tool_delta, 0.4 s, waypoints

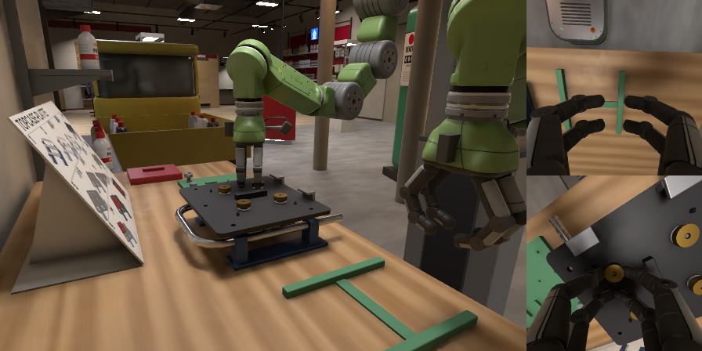R -29 219 710, 0 100 0, -1 0 -100, 19, tips 17 -17 146, 18 18 146, -18 5 145, -18 -4 145. L 239 190 377, 0 100 0, 47 0 -88, 24, tips 18 20 131, 18 -20 131, -18 -20 131, -18 20 130. Base. Camera 302, 0 28 96, 100 0 0

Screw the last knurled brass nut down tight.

R500498499499500519485t501533481i500455470m500459465r500542464 L500500500500500501501t500501499i500500500m500499500r500501500 B500500500
